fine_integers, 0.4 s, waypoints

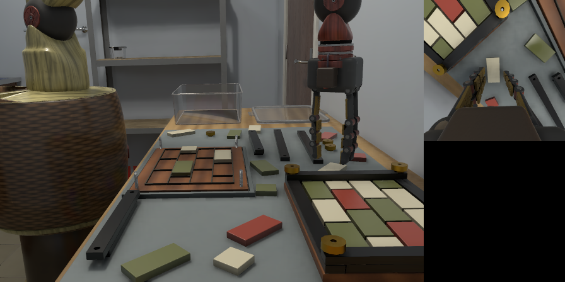R 569 -484 59, 1 -1 -100, -59 81 -1, 48. Camera 140 -1132 268, 26 93 -24, 96 -28 -3
56947,-48363,5925,-9667,29831,-112,4789

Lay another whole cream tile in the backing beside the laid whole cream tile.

56934,-48812,4081,-9796,29799,-80,4789
